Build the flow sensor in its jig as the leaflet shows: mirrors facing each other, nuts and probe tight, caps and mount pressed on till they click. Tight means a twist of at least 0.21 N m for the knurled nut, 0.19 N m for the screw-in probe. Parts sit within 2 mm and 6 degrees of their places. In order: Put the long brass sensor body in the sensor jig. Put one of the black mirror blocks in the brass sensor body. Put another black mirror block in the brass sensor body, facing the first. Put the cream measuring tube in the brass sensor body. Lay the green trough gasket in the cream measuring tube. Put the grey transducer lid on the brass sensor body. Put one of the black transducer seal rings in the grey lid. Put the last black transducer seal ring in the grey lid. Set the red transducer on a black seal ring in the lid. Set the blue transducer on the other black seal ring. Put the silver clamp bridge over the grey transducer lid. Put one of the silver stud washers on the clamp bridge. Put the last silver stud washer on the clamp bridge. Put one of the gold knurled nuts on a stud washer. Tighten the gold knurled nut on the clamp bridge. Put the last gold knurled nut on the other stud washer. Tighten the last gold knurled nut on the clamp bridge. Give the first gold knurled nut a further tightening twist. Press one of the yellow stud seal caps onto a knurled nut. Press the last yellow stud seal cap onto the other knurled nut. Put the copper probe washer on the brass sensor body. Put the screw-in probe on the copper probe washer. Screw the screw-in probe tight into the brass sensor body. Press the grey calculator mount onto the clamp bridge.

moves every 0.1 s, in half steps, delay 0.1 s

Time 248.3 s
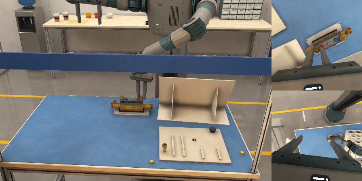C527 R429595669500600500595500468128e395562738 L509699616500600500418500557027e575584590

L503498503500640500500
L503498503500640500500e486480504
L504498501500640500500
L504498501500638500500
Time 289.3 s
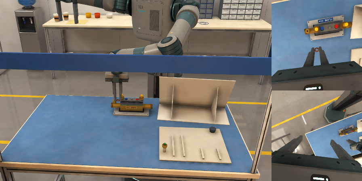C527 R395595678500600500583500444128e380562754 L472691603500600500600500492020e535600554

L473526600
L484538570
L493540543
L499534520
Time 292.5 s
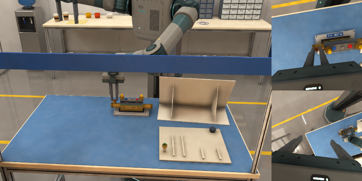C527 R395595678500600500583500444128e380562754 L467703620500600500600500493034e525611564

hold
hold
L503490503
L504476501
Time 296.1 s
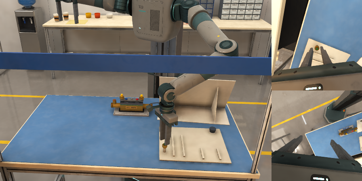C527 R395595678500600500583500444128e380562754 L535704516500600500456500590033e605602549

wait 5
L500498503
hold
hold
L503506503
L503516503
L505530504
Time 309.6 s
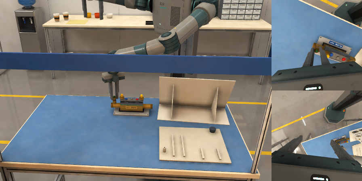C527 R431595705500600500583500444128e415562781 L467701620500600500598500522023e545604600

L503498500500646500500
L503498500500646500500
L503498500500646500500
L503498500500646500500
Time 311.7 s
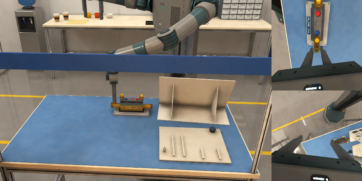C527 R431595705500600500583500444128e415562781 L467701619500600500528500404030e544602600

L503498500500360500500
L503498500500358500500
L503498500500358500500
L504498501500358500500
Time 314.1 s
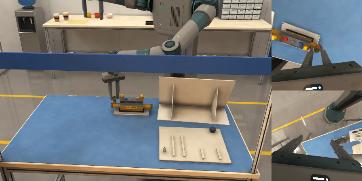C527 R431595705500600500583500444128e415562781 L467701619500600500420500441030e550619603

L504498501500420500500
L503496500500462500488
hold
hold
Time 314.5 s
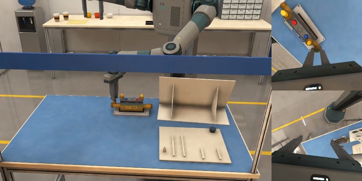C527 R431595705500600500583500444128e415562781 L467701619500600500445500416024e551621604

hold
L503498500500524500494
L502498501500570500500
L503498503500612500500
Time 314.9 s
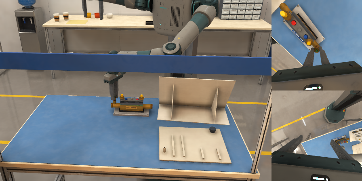C527 R431595705500600500583500444128e415562781 L467701619500600500434500425024e550620604

L503498503500634500500
L504498501499642502500
L504498501499644502500
L504498501499644502500
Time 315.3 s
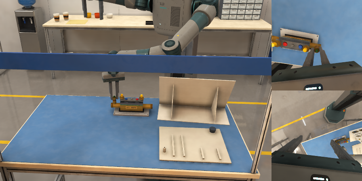C527 R430595705500600500583500444128e415562781 L467701619500600500400500496024e549616602

L504498501499644502500
L504498501499642502500
L504498501500642500500
L504498501500644500500
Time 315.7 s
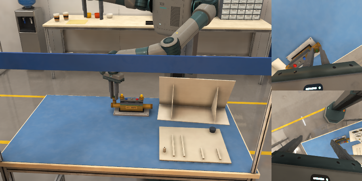C527 R431595705500600500583500444128e415562781 L467701619500600500431500572024e548612601

L504498501500644500500
L504498501500644500500
L504498501500644500500
L504496501500644500500
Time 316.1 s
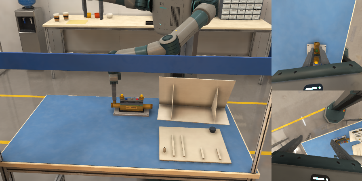C527 R431595705500600500583500444128e415562781 L467701619500600500509500600024e547608601

L504496501500642500500
L504496501500642500500
L504496501500644500500
L504496501500644500500
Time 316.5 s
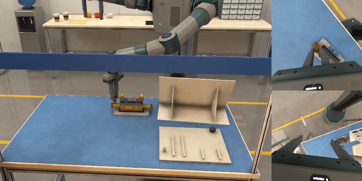C527 R430595705500600500583500444128e415562781 L467701620500600500581500559024e546606600

L504496501500644500500
L504496501500642500500
L504496501500644500500
L503496500500644500500
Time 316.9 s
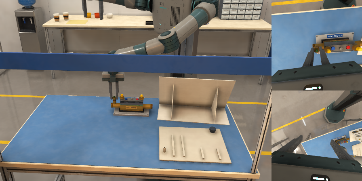C527 R431595705500600500583500444128e415562781 L467701620500600500598500479024e545604600

L503496500502644501500
L503496500502642501500
L503496500500642500500
L503496500499644502500
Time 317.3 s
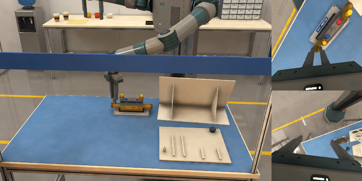C527 R431595705500600500583500444128e415562781 L467701619500600500549500413024e544602600

L503496500499630502500
L503496500499588502500
hold
hold
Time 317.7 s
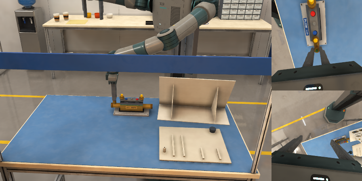C527 R431595705500600500583500444128e415562781 L467701619500600500492500400024e544601600

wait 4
L503496500500500500500
L502494501
hold
hold
L502494501500500500514
L502494501500500500507
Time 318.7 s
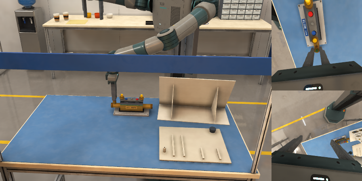C527 R431595705500600500583500444128e415562781 L467701619500600500491500400025e544601600

hold
hold
L504498501500486500500
L504498501500444500500
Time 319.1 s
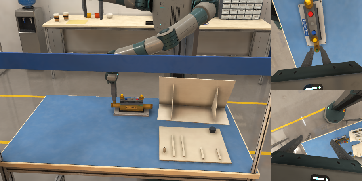C527 R431595705500600500583500444128e415562781 L467700620500600500491500400031e544601600

L503498500500400500500
L503498500500372500500
L504498501500362500500
L504500501500360500500
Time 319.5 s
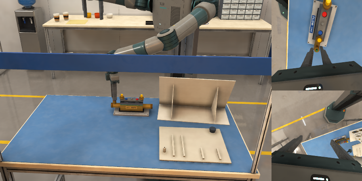C527 R431595705500600500583500444128e415562781 L467700619500600500546500411031e544602600

L504500501500358500500
L503498500500358500500
L503496500499358502500
L503498500499358502500
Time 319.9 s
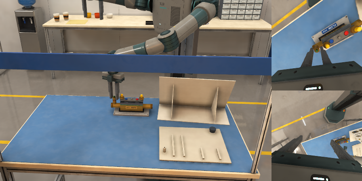C527 R431595705500600500583500444128e415562781 L467700619500600500597500475031e545604600

L504498501500358500500
L503498503500358500500
L503498503500358500500
L503498503500356500500
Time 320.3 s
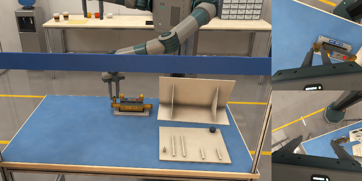C527 R431595705500600500583500444128e415562781 L467700619500600500583500556031e546606601

L503498500500356500500
L503498500500358500500
L503498500500358500500
L503498500499358502500
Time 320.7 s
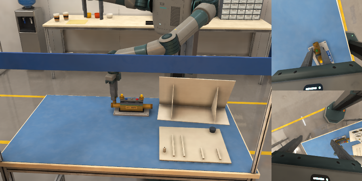C527 R431595705500600500583500444128e415562781 L467700619500600500513499599031e547609601

L503498500499358502500
L503496503500358500500
L503498503500358500500
L503498503500358500500
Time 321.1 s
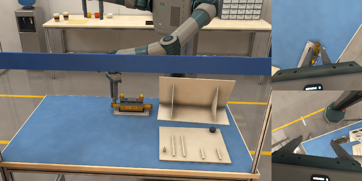C527 R431595705500600500583500444128e415562781 L467700620500600500435500576031e548612601

L503498500500358500500
L503498500500358500500
L503498500500358500500
L504498501500356500500e499518510
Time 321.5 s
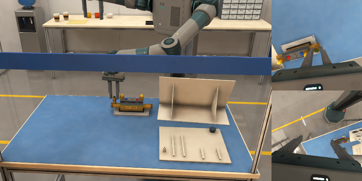C527 R431595705500600500583500444128e415562781 L467700619500600500400500502031e549616602

L504498501500354500500
L504498501500362500500
L503498500500402500500
L503500500500448500488
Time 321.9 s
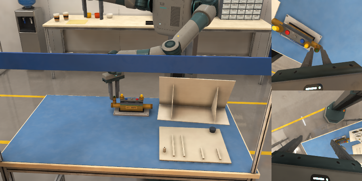C527 R431595705500600500583500444128e415562781 L467700619500600500431500428031e550619603

hold
hold
hold
L503498500500508500500
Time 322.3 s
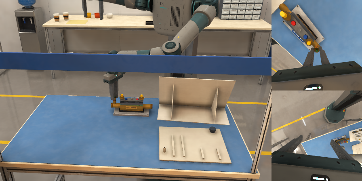C527 R431595705500600500583500444128e415562781 L467700619500600500442500419024e550619604

L503498500500546500494
L503498500500592500500
L503498500500624500500
L503498500500638500500
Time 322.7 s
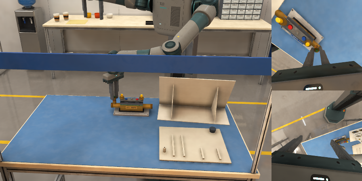C527 R431595705500600500583500444128e415562781 L467700619500600500419500441023e549617603

L503498500500642500500
L503498500499644502500
L503498500499644502500
L503498500499642502500
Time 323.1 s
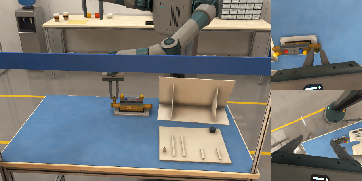C527 R431595705500600500583500444128e415562781 L467700619500600500402500521023e548613602

L503498500499642502500
L502498501499642502500
L502498501499644502500
L502498501500644500500
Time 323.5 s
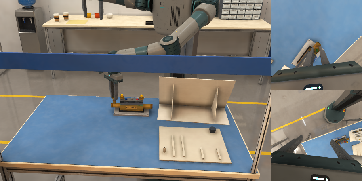C527 R431595705500600500583500444128e415562781 L467700619500600500451500587023e547609601

L502498501500644500500
L503498500500644500500
L503498500500644500500
L503498500500644500500
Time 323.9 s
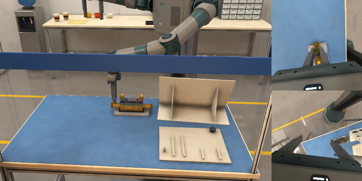C527 R431595705500600500583500444128e415562781 L467700619500600500533500594023e546607601

L503498500500642500500
L503498500502642501500
L503498503502642501500
L503498503500644500500
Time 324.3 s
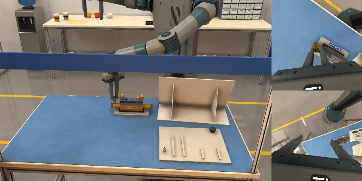C527 R431595705500600500583500444128e415562781 L467700619500600500593500538023e545604600

L503498503500644500500
L503498503500644500500
L504498501500644500500
L504498501499644502500
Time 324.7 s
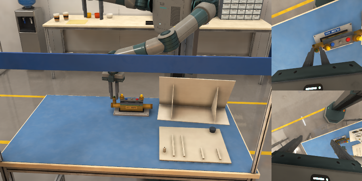C527 R431595705500600500583500444128e415562781 L467701619500600500589500455023e544602600

L504498501500644500500
L503498500500636500500
L504498501500596500500
hold
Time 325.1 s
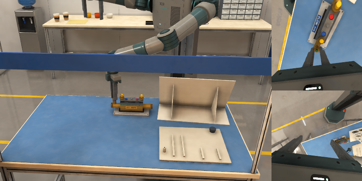C527 R431595705500600500583500444128e415562781 L467701619500600500528500404023e544601600

L502498501500518500500
hold
hold
hold
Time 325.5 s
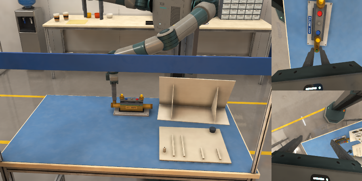C527 R431595705500600500583500444128e415562781 L467701619500600500515500401023e544601600

L504498501500500500515
L504498501500500500507
hold
L503496500
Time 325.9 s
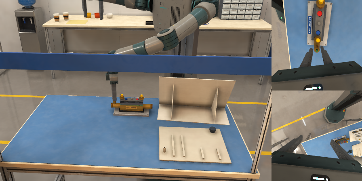C527 R431595705500600500583500444128e415562781 L467701620500600500514500401030e544601600

L503496500500476500500
L503496500500436500500
L503498500500400500500
L503498500500380500500
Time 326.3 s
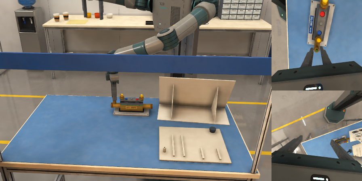C527 R431595705500600500583500444128e415562781 L467700619501600500535500406030e544601600

L503498503500374500500
L503498503500372500500
L504498501499372502500
L503498500499372502500
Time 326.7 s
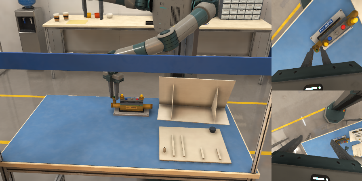C527 R431595705500600500583500444128e415562781 L467700620501600500589500455030e544603601

L503498500500372500500
L503498500500372500500
L503498500500372500500
L504498501500372500500
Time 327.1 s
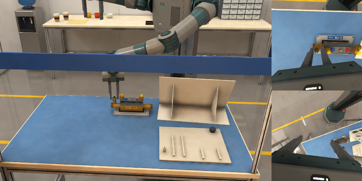C527 R431595705500600500583500444128e415562781 L467700619500600500596500528030e545605601

L504498501500372500500
L504498501500370500500
L502498501499370502500
L502498501499372502500
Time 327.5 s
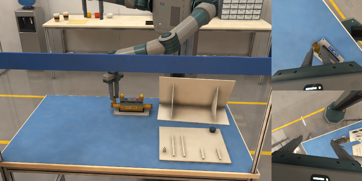C527 R431595705500600500583500444128e415562781 L467700619501600500549499587030e546607601

L503498503500372500500
L503498503500372500500
L503498500500372500500
L503498500500372500500
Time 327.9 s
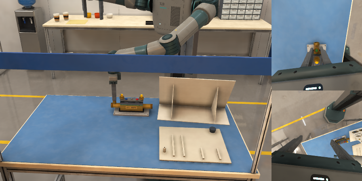C527 R431595705500600500583500444128e415562781 L467701620500600500476500597030e547609601

L503498500500372500500
L504498501500372500500
L503498503500394500500
L503498500500434500500
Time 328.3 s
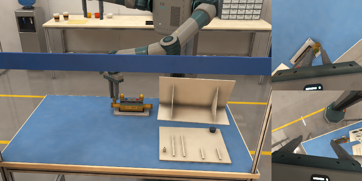C527 R431595705500600500583500444128e415562781 L467700619500600501416500554030e548612601

L503500500
hold
hold
hold
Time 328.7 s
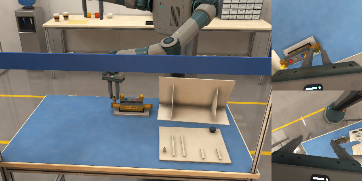C527 R431595705500600500583500444128e415562781 L467701619500600501407500536030e548613602

L504498501499500502483
hold
hold
hold
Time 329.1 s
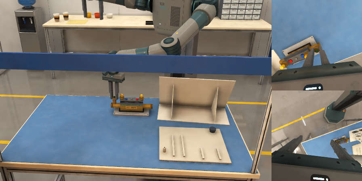C527 R431595705500600500583500444128e415562781 L467701619500600500407500536023e548613601

L503498503500524500500
L503498503500564500500
L503498503500600500500
L503498503500620500500
